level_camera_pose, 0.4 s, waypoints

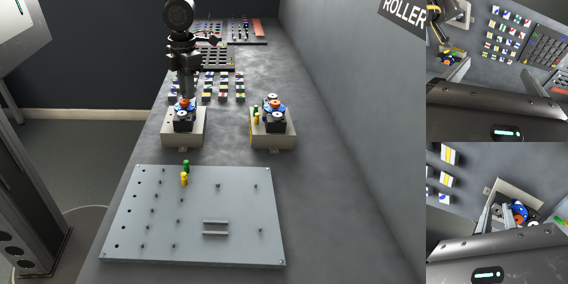R -79 360 687, 0 100 0, 59 0 -81, 25. L -13 117 876, 0 100 0, -3 0 100, 110. Base. Camera 449, -1 62 79, 100 2 0
R480590422500600500559500419025 L497529469500600500497500600110 B500500500

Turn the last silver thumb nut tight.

R480590422500600500465500406000
